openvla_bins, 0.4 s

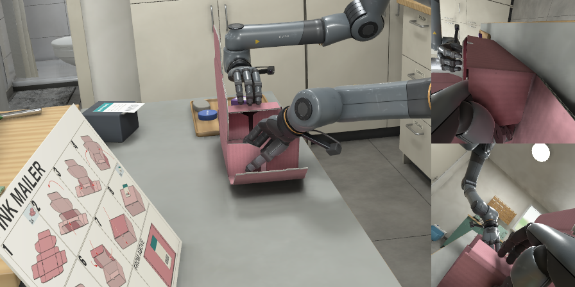R 92 -93 1556, 9 91 -40, 0 -41 -91, 45, tips 16 16 123, 26 78 125, 6 77 124, -15 78 121. L 76 46 1358, -64 73 25, 3 35 -94, 0, tips 15 -38 123, 24 -51 125, 6 -51 123, -13 -50 121. Base. Camera 1321, -7 -94 -35

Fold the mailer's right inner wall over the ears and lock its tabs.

128 130 116 132 128 128 119 128 128 128 128 128 128 128 129 129 128 128 128 128 128 128 128 128 128 1 128 128 128 128 128 128 128 128 128 128 128 128 128 128 128
